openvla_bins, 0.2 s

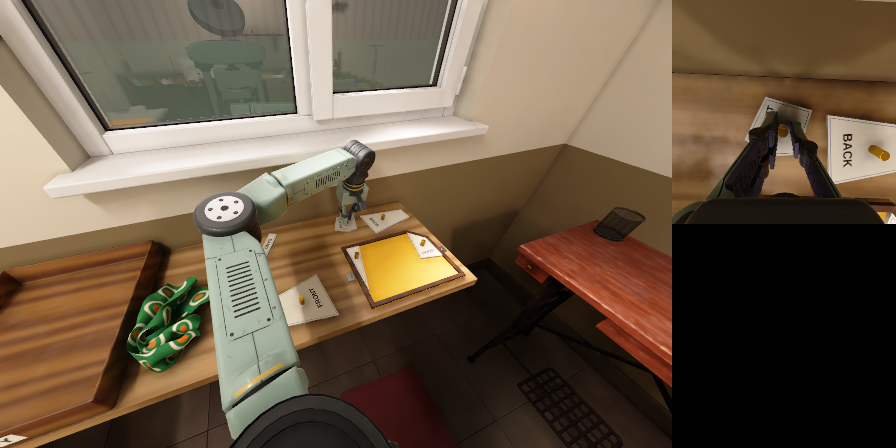R 40 -24 782, -7 62 78, 93 -24 28, 16. Base. Head -14 40. Camera 517, 0 -76 -64

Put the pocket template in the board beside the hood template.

128 128 128 128 128 128 1 128 128 128 128 128
